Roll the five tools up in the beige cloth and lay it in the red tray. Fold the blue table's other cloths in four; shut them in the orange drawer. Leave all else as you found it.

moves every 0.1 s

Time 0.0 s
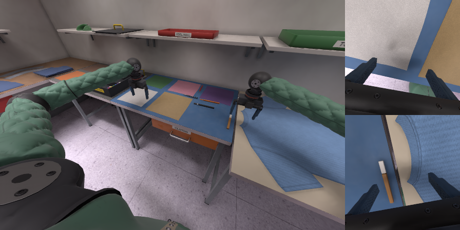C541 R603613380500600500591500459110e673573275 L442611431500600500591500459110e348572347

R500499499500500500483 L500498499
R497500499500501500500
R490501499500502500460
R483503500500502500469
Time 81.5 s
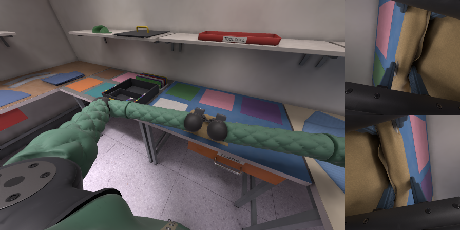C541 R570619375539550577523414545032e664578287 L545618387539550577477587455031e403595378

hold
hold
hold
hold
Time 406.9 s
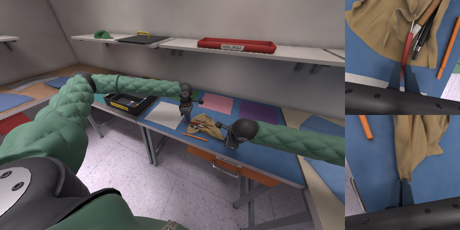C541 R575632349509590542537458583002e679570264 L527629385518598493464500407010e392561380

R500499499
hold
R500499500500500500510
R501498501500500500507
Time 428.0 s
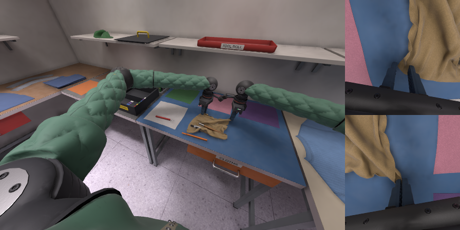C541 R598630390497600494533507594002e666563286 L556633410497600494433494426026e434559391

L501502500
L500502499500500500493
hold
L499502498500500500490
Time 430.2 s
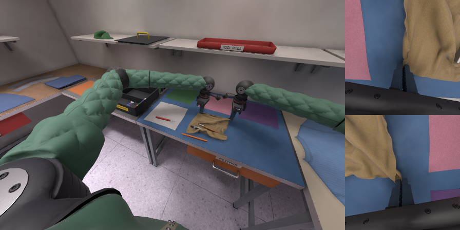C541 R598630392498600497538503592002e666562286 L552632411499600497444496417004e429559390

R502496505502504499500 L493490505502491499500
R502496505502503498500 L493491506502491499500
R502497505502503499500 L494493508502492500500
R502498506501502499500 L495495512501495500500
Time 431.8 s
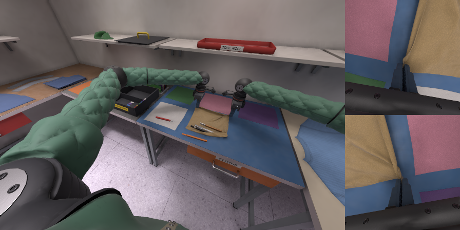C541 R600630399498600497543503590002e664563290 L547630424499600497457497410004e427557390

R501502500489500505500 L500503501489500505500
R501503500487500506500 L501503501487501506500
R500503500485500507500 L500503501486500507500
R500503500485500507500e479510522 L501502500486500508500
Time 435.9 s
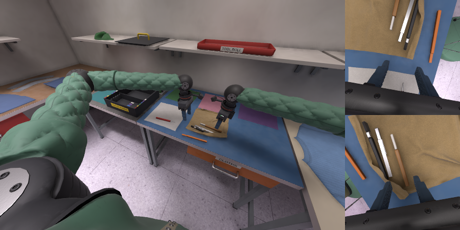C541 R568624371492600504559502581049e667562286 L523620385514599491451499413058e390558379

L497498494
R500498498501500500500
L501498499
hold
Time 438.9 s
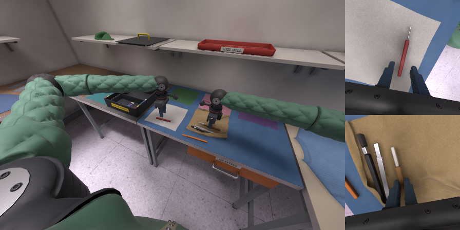C541 R560635378500600500548500588010e657566298 L485625397500600500465500406035e364557363

R497502503501494500500
R498501502500495500500
R498500501500497500510
R499499500500498500500
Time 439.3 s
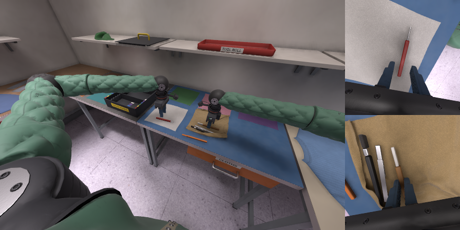C541 R559636380500600500542500591010e656566299 L485624397500600500465500406035e364557363

R500499499
hold
R500497498
R500491498
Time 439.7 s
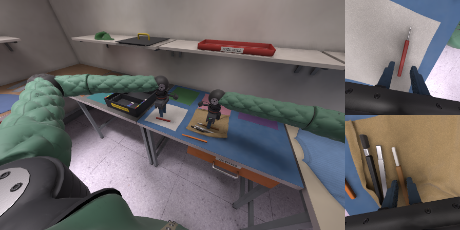C541 R559636379500600500542500591020e656566299 L485624397500600500465500406035e364557363

R500484498500500500503
R496480495
R491481489500500500503e497491504
R485486482500499500500
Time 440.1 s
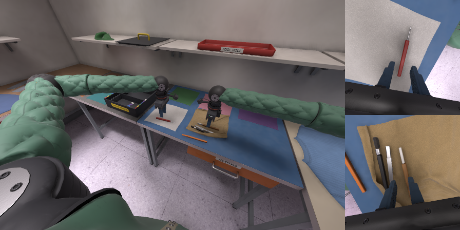C541 R557629377500600500542500591026e656563299 L485625397500600500465500406035e364558363

R481492477
R478497474500499500500
R478497474500499500505
R478496474500498500500
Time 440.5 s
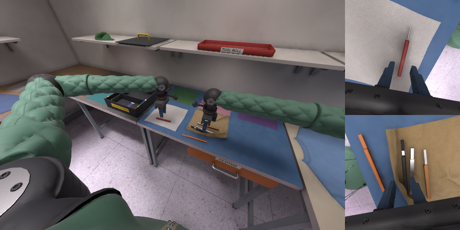C541 R547628366500600500540500592031e655563301 L485625397500600500465500406035e364558363

R478496474e493501508
R478497475e492500508 Le503501503
R481497478500499500503
R486496484
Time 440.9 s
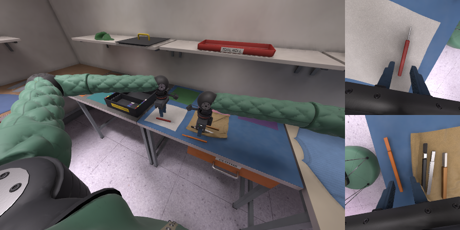C541 R539626357500600500538499592034e653562303 L485625397500600500465500406035e364557363

R491501488
R496499494
hold
hold
hold
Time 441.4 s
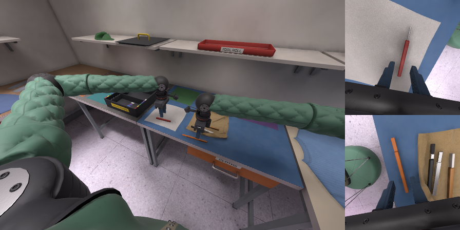C541 R537627355500600500538500592034e652562304 L485625397500600500465500406035e364557363

R500501499500499500497 L500502499500500500496
R499505500500499500493 L499506499500500500492
R498509500 L499510498500499500500
R497510500500499500497 L499512498500499500490
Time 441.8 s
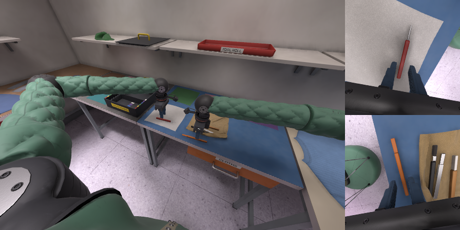C541 R537630355500600500537500593024e651564305 L485628397500600500465500406024e364558363

R497511499 L500513499500499500500
R498512499 L500513499
R499511499 L500513498501499500500
R500510499 L500511498
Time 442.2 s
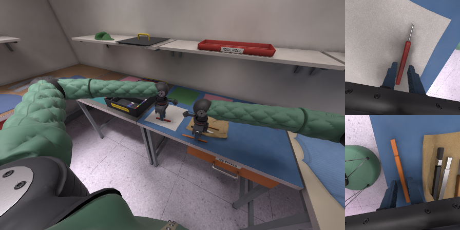C541 R536635356500600500537500593024e650567305 L484635396500600500467500406024e364560363

R501507499 L500508499
R501504499 L500505500
hold
R500500499
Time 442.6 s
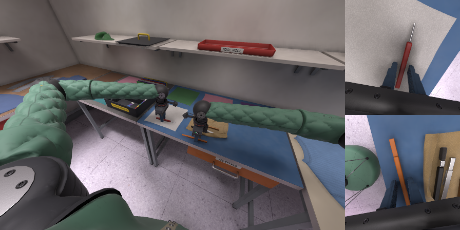C541 R536637356500600500537500593024e650569305 L484637397500600500467500406024e364562363

R500499499500500500476 L501498498500500500476
hold
hold
hold
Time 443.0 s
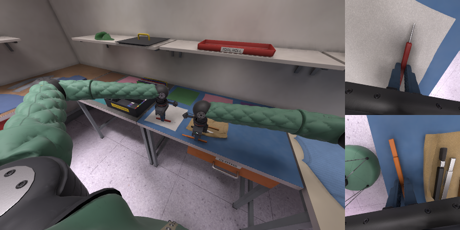C541 R536637356500600500537500593009e650569305 L484637397500600500467500406010e364562363

hold
hold
R502491500 L501494500
R503482502 L501489500
R507477506e503487500 L503483500
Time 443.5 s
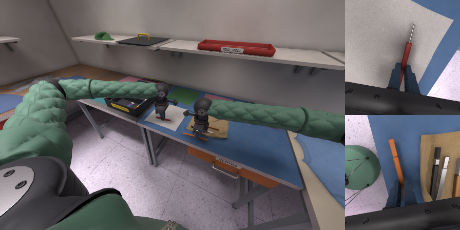C541 R536632356500600500537500593009e650567305 L485634397500600500467500406010e364561363

R511478511 L504481499e506494505
R517484519500501501500 L508482500500501500500
R522492524 L511484500
R525500526500502500500 L515491500500501500500
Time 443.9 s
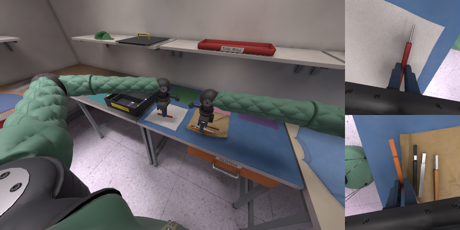C541 R544627365499600499538501593009e653562303 L488627397500600500466500406010e367558365

R524500526 L518495500500502500500
R523499526501501500500 L520497500500502500500
R524499526501501500500 L521497500500502500500
R525499527501502500500e500499500 L521497499500502500500
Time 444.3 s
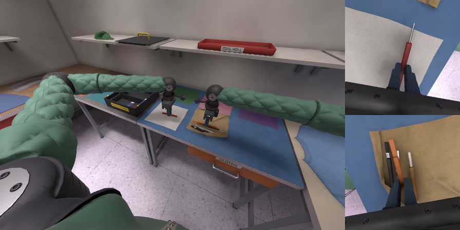C541 R554627377500600500540501592009e655562301 L496626398500600500463500407010e373558369

R525499527 L522497499500503500500
R524500526500502500500 L521497500
R522504524 L521497500500502500500
R517510518 L520497500501502500500
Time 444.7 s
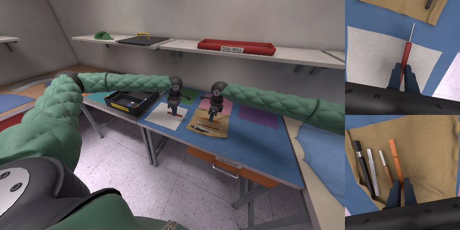C541 R563629388499600499542501591009e655562301 L505626398500600499460500408010e381558374

R510516510 L517498500501502500500
R505516505501500499500 L513498500e515500508
R503512502501500499510 L509497499500501500500e512499506
R501505500501500500509 L504497499e508500504
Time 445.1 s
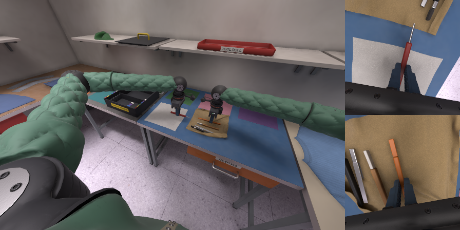C541 R565637390500600500542500591010e654566301 L510627398500600500458500409010e386559376

hold
R500500498
hold
hold
hold
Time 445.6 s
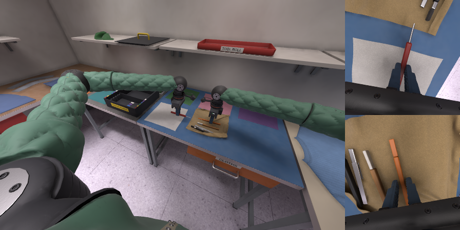C541 R565636390500600500542500591018e654566301 L510626398500600500458500409010e386558377

hold
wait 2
R501490499500500500503 L507499497
R502482498500500500506 L514499496
R506477492500501501500e505491496 L521499494
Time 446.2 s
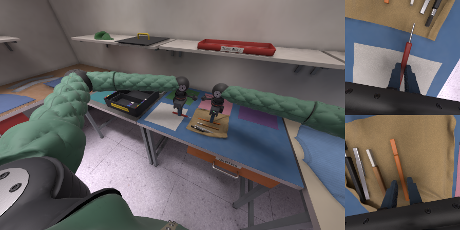C541 R566632390500600500542500591024e655564300 L514626398500600500458500409010e389558378

R509479485501502502506e511492489 L524499493
R515483477502504503500 L527499492
R517492471502504503504 L527498493
R519496468502505503500 L527500492
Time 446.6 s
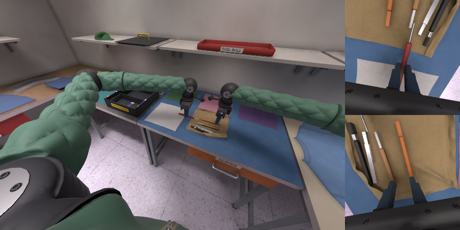C541 R572627380496600503546499589032e663562292 L525627395500600500458500409010e398559382

R519495468502505504504 L527499493
R519495468501505504500 L527499493
R518495468501505504503e521502468 L527499493e530502509
R517496470502504503500 L527499492e530501508
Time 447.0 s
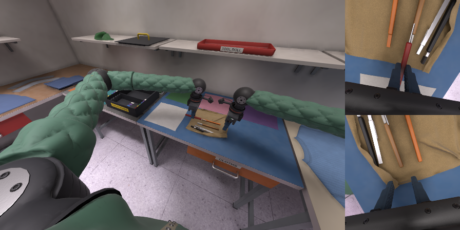C541 R579625367491599506553500585039e673562277 L536627393500600500458500409010e409559386

R516496474502504503500e516503472 L527499492e530503508
R512496480501503502500 L527499493
R507500486500502502500 L526501494
R503496494 L527498494
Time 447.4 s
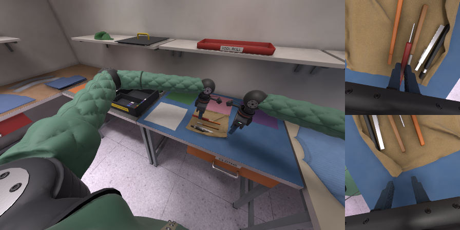C541 R584624360488599508556500583039e678562266 L547626390500600500458500409010e420559389

L525501493
L520503494
L516506495500500499500
L510507497
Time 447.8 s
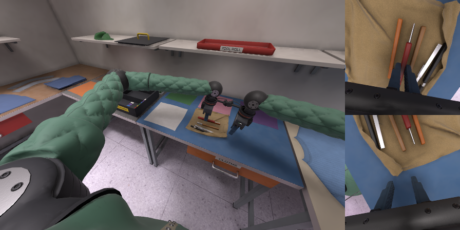C541 R584624360488599508556500583039e679562266 L555629388500600500458500409010e429561390

R499498499 L504506499
L501502499e506502501
Re498503503
R500499499 Le505502500
